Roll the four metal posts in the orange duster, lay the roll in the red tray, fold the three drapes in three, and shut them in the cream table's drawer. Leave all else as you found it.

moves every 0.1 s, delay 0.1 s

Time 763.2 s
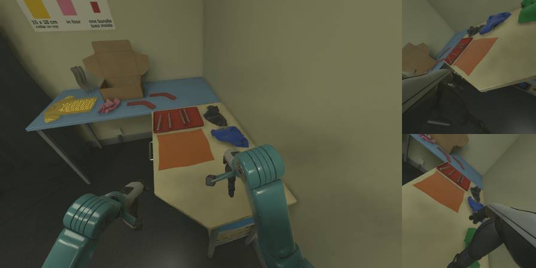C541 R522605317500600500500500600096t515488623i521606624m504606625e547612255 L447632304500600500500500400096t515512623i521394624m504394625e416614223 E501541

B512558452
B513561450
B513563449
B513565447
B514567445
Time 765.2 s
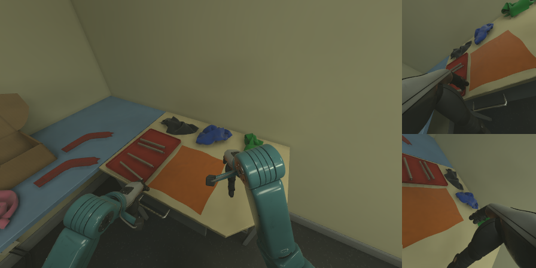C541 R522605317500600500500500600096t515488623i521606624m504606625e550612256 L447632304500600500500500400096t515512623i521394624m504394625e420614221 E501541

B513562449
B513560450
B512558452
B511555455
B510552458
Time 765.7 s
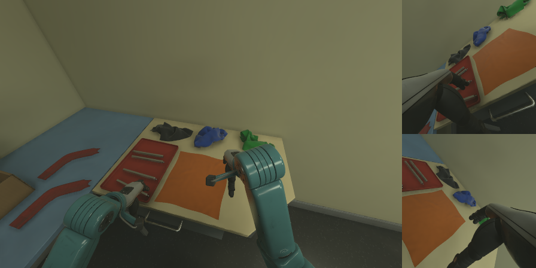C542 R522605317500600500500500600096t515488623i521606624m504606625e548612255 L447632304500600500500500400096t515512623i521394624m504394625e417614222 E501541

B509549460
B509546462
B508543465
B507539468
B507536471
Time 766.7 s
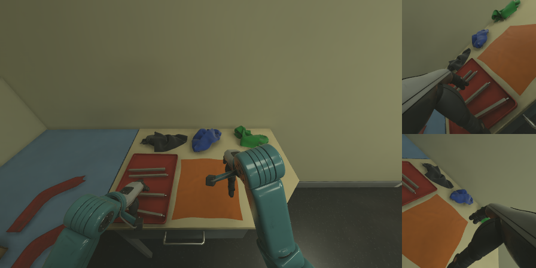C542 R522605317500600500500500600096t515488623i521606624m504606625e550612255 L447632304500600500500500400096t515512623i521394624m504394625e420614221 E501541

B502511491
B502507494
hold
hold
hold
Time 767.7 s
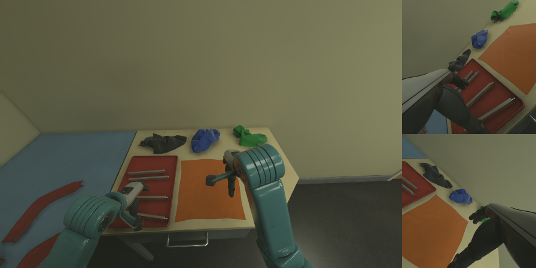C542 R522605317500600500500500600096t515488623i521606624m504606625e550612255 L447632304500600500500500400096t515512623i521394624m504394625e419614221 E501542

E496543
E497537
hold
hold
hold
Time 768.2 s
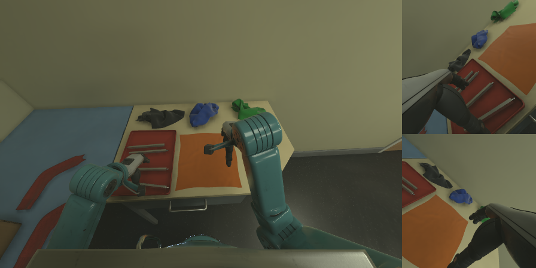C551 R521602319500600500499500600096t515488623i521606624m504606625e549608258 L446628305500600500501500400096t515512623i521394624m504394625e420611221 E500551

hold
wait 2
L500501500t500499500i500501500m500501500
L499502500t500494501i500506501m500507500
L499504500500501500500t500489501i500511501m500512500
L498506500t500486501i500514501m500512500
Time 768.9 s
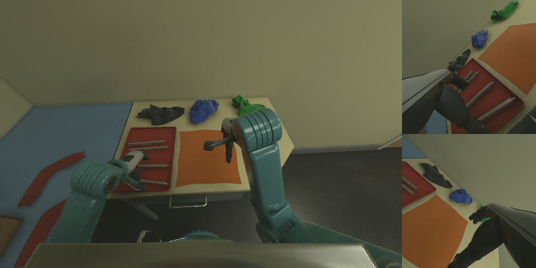C552 R521601319500600500499500600096t515488623i521606624m504606625e549608258 L446629305500600500500500400086t515504624i521403625m504402625e419610221 E500552

L497507500500501500500t500487500i500512500m500512500
L497509500500502500500t500488500i500511500m500512500
L497510500500502500500t500488500i500511500m500512500
L497510500500502500500t500486500i500512500m500512500
L496510500500502500500t500488500i500512500m500512500
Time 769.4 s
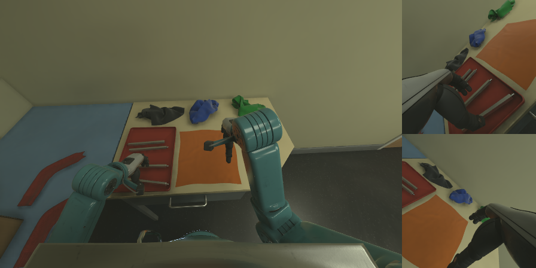C552 R521601319500600500499500600096t515488623i521606624m504606625e549608258 L444633306500600500497500400053t515487624i521419626m504418625e417609218 E500552

L496511500t500490500i500510500m500511500
L496510500500502500500t500498500i500505500m500505500
L497510500t500498500i500503500m500504500
L497510500500502500500i500502500m500501500
L496510500500502500500t500490498i500508498m500504499
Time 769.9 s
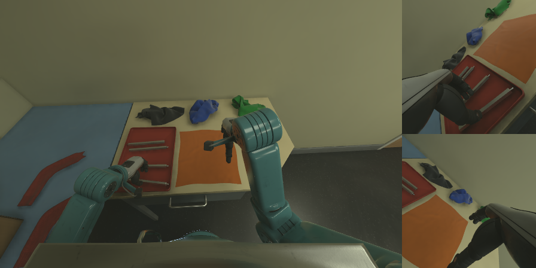C552 R521601319500600500499500600096t515488623i521606624m504606625e549608258 L442639305500600500494500400035t515479624i521429626m504429625e415608216 E500552

L496510500500502500500t500499500i500502500m500501500
L497510500t500499500i500499500
L497508500500501500500t500503501
L498506501
L499504500500501500500
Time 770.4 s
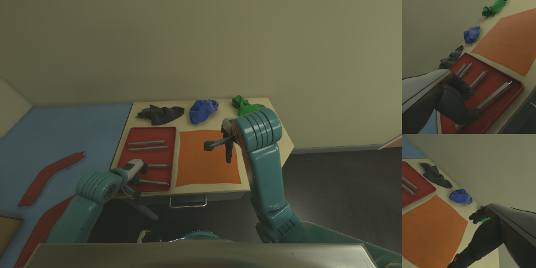C552 R521601319500600500499500600096t515488623i521606624m504606625e549608258 L441644306500600500492500400031t515477624i521430625m504430625e413607215 E500552

L500503500
hold
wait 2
L500501500
L499503500
L499505500
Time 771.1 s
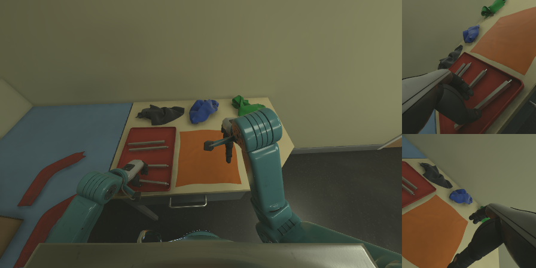C552 R521601319500600500499500600096t515488623i521606624m504606625e549608258 L441645306500600500491500400032t515477625i521430625m504430625e413607214 E500552

L499506500
L500506500
L500506500501501500500
L500506500
L500506500
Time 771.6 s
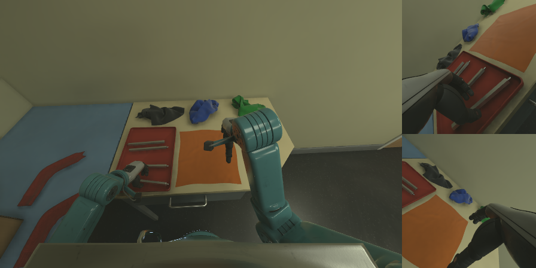C552 R521601319500600500499500600096t515488623i521606624m504606625e549608258 L440648306500600500490500400032t515477625i521430625m504430625e413607214 E500552

L500506500
L500506500
L500505500
L500506500
L500505500
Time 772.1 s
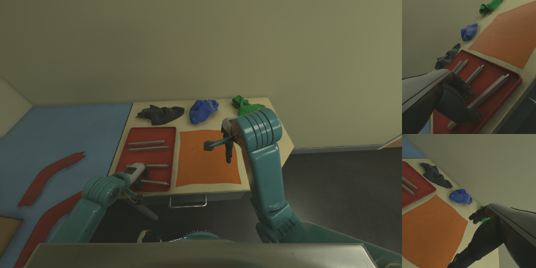C552 R521601319500600500499500600096t515488623i521606624m504606625e549608258 L440651306500600500490500400032t515477625i521430625m504430625e414607213 E500552

L500504500
L500503500
L500503500
L500502500
L500502500
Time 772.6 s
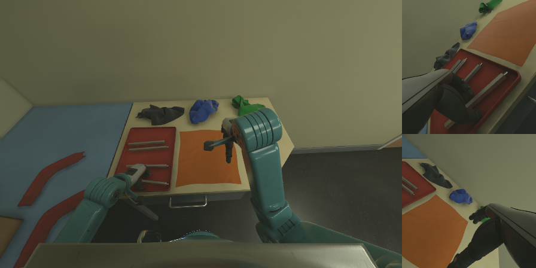C552 R521601319500600500499500600096t515488623i521606624m504606625e549608258 L440653306500600501490501400032t515477625i521430625m504430625e414607213 E500552

L500503500
L500500500
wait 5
Lt500496500i500502500m500503500
Lt500494500i500505500m500505500
Lt500494500m500505500
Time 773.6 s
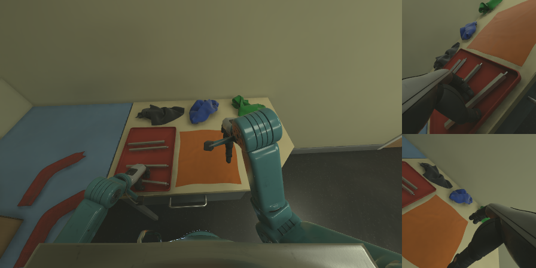C552 R521601319500600500499500600096t515488623i521606624m504606625e549608258 L440653306500600500490500400027t515474625i521432625m504432625e414607213 E500552

Lt500495500i500505500m500505500
Lt500495500i500505500m500505500
Lt500495500i500505500m500505500
Lt500495500i500505500m500505500
Lt500495500i500505500m500505500
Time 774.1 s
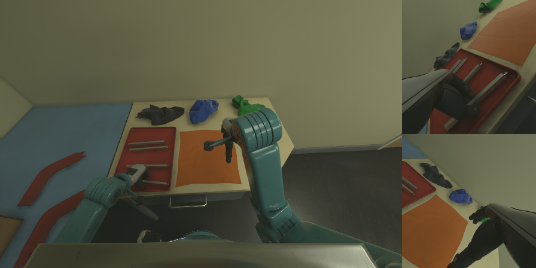C552 R521601319500600500499500600096t515488623i521606624m504606625e549608258 L440653306500600500490500400013t515468625i521439626m504440626e414607213 E500552

Lt500499500i500501500m500501500
Lt500492497i500504498m500502498
Lt501485495i499508497m500504498
Lt502480493i499511496m500506497
hold
Li500511496m500507497
Lt501488496i500508497m500505498
Lt500494498i500504499m500503499
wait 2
L500499500
L500497500
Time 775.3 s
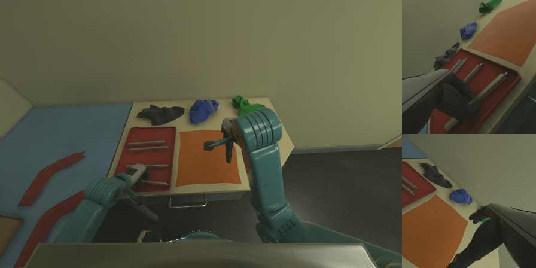C552 R521601319500600500499500600096t515488623i521606624m504606625e549608258 L440653306500600501490500400011t515467624i521441625m504441625e414607213 E500552

L500494501
L501491501500499499500
L502488502
L502485502500499500500
L504484503t500498500i500501500
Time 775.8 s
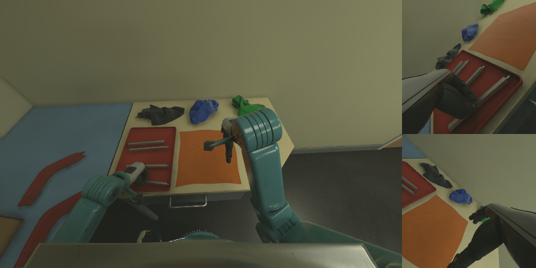C552 R521601319500600500499500600096t515488623i521606624m504606625e549608258 L441648306501600500491501400001t515460622i521445624m504443624e414608214 E500552

L506486503499499500500t500504502i500499501m500500501
L505491502t500501502i500501501m500503501
Lt500500502i500502501
Lt500497500i500504500m500505500
Lt500496500i500505500m500504500
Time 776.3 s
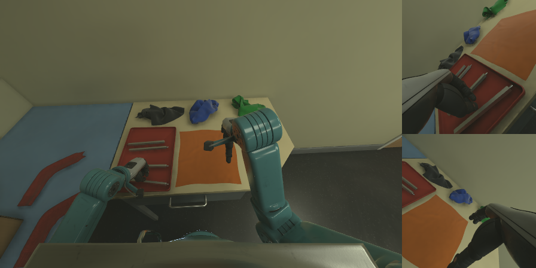C552 R521601319500600500499500600096t515488623i521606624m504606625e549608258 L443643307500600500492500400000t515461625i521446625m504446625e415608216 E500552

Lt500500501i501499501m500504499
Lt499513503i500482504m501510490
Lt499534502i499468503m502514471
Lt500542500i497454498m502508457
Lt502533498i496468496m501500463
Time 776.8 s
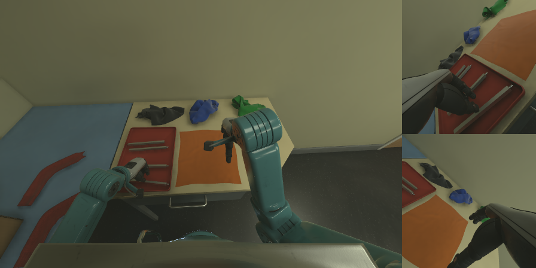C552 R521601319500600500499500600096t515488623i521606624m504606625e549608258 L443643307500600500492500400021t514479628i521425629m505461606e415608217 E500552

Lt501526495i495479495
Li496490497
Li498494498m500498497
Lm500498497
Lt500501500
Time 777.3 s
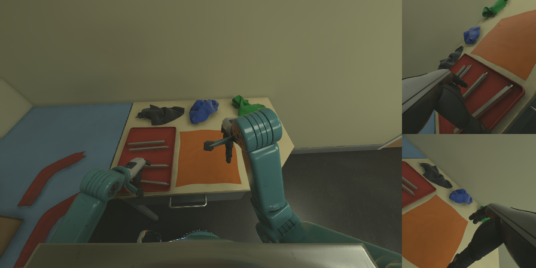C552 R521601319500600500499500600096t515488623i521606624m504606625e549608258 L443643307500600500492500400072t515512623i515395624m506456575e415608216 E500552

hold
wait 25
Lt500497501i500502501
Lt500489502i500512502
L499501500t500485501i500517498
L499502499t500487499
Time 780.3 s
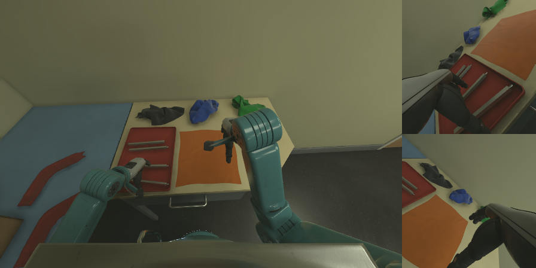C552 R521601319500600500499500600096t515488623i521606624m504606625e549608258 L443643307501600500492500400057t516503625i515406625m506456574e415608216 E500552

L499503499t500491495i500510491
L498503499t500491489i501510484
L498503499t501489484i501511487
L498503499t500490486i501510491
L499503499t501489492i501510498
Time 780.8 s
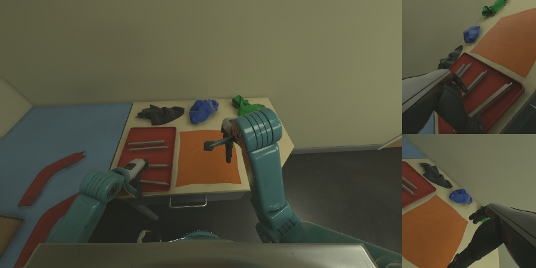C552 R521601319500600500499500600096t515488623i521606624m504606625e549608258 L442645307500600500492500400030t517485610i516424608m506456574e414608215 E500552

L499503500500501500500t500489496i500506499
L498503500t501492499i501505500
L498502499t500498499i500503500
L499502499
L499503499t500501500
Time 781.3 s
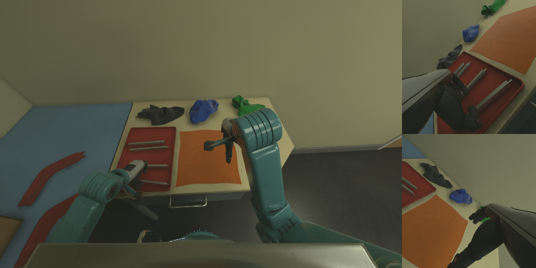C552 R521601319500600500499500600096t515488623i521606624m504606625e549608258 L441646306500600500491500400018t517477606i517432608m506456574e414608215 E500552

L498503499
L498503499t500498500i500503499m500500499
L499503499i500501500m500501500
L499503499i500502499m500501500
L498503499t500498500i500499500m500500501
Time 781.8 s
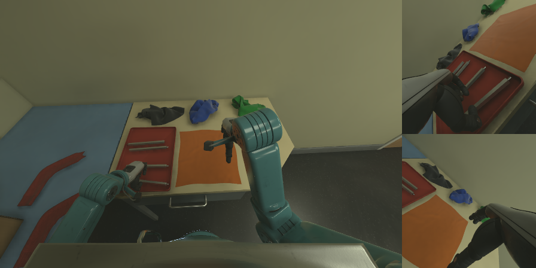C552 R521601319500600500499500600096t515488623i521606624m504606625e549608258 L440648306500600500491500400014t517475606i517434607m506457574e413607214 E500552

hold
L499501500500501501500
hold
hold
hold
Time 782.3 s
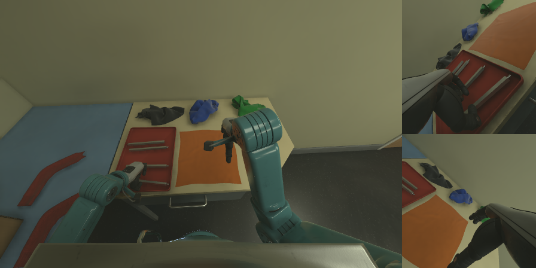C552 R521601319500600500499500600096t515488623i521606624m504606625e549608258 L440648306500600500490500400014t517474606i517433607m506457575e413607214 E500552

L499501503500499500500
L499501507
L498501512500498499500
L497500517501497499500
L497500520501496500500
L497501522500496500500
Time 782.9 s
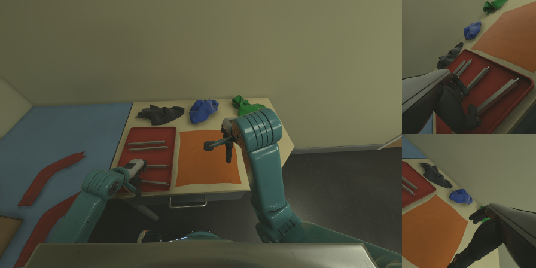C552 R521601319500600500499500600096t515488623i521606624m504606625e549608258 L438649313500600500495500400014t517474606i517433607m506457575e415609220 E500552

L497501522500497500500
L496501521500497500500
L497503518500497500500
L497505515500497500500
L498507509
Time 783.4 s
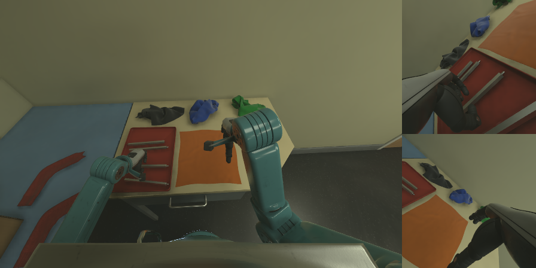C552 R521601319500600500499500600096t515488623i521606624m504606625e549608258 L437650322501600500500500400014t517474606i517433607m506457575e417610229 E500552

L499508504
L500510501501500500500
L500510500
L501507500
L500505500
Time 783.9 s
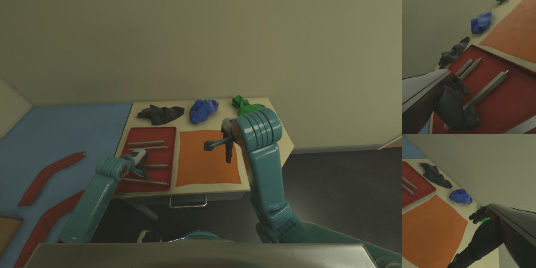C552 R521601319500600500499500600096t515488623i521606624m504606625e549608258 L436654324500600500501500400014t517474606i517433607m506457575e418611229 E500552

hold
hold
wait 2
L501501500
L501502500
L500502500
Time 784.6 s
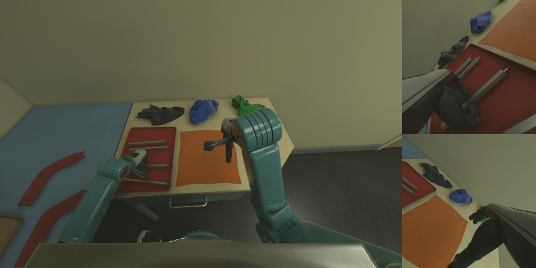C552 R521601319500600500499500600096t515488623i521606624m504606625e549608258 L436656324501600501501501400014t517474606i517433607m506457575e418611229 E500552

L500502499
L500502499
L500502500
L500502500
L500502500
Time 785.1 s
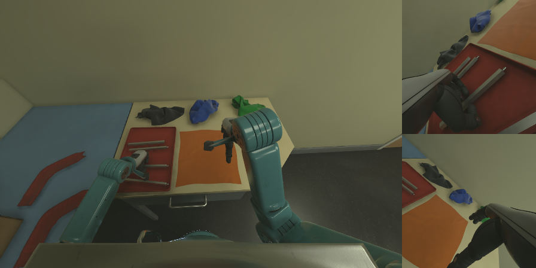C552 R521601319500600500499500600096t515488623i521606624m504606625e549608258 L436657324501600501501501400014t517474606i517433607m506457575e418611229 E500552

L500502500
L500502500
L500502500
L500502500
L500503500
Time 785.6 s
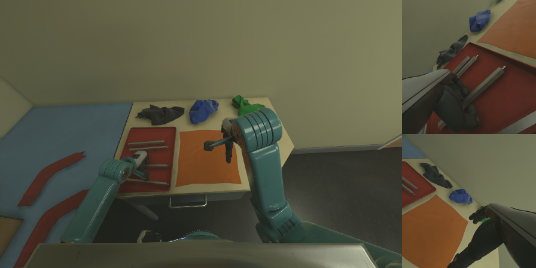C552 R521601319500600500499500600096t515488623i521606624m504606625e549608258 L436658324501600501501501400014t517474606i517433607m506457575e419611229 E500552

L500500500
hold
Li500499501
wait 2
Li499499501
Lt500499500i499500500
Lt501495500i500505500
hold
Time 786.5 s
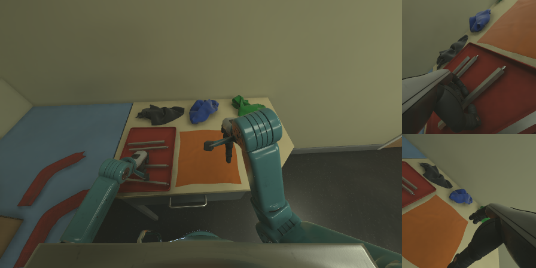C552 R521601319500600500499500600096t515488623i521606624m504606625e549608258 L436658324501600501501501400012t517472606i517433608m506457575e419611229 E500552

hold
Li500505500
Lt500499500i500505500
Lt500498500i501505500
Lt500501500i500501500
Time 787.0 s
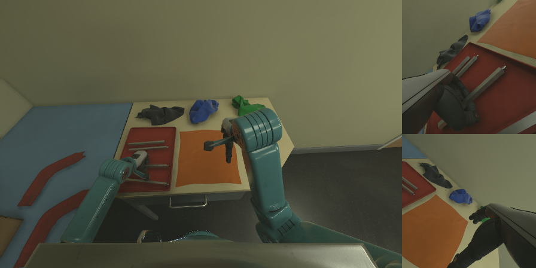C552 R521601319500600500499500600096t515488623i521606624m504606625e549608258 L436658324501600501501501400005t518468606i518440608m506457575e419611229 E500552

Lt500499499i500501499m500500499
Lt500497498i500503498m500500497
Lt501495498i501504498
L500501500m500500497
Lt501495498i501506498m500500497
Lt500495498m500500497
